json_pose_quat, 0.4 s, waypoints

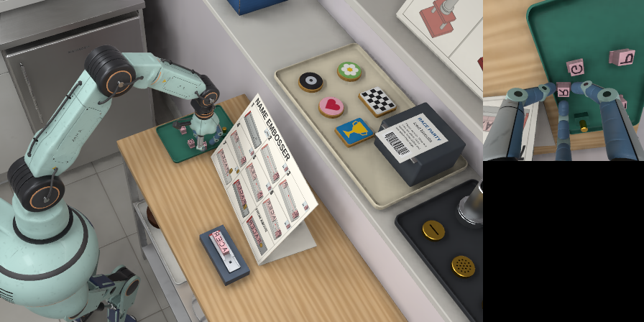R 472 -200 30, 0 -1 -100, 95 31 0, 29, tips 0 -22 146, 20 11 146, -20 12 147. Base. Camera -484 -876 1544, 51 29 -81, 54 -84 5
{"arm": {"position": [0.472, -0.200, 0.030], "rotation": [0.003, 0.588, 0.809, -0.001], "gripper": 0.029, "thumb": [0.000, -0.022, 0.146], "index": [0.020, 0.011, 0.146], "middle": [-0.020, 0.012, 0.147]}, "base": [0.000, 0.000, 0.000]}

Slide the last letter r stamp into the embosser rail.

{"arm": {"gripper": 0.020, "thumb": [0.000, -0.018, 0.146], "index": [0.016, 0.009, 0.146], "middle": [-0.016, 0.009, 0.146]}}
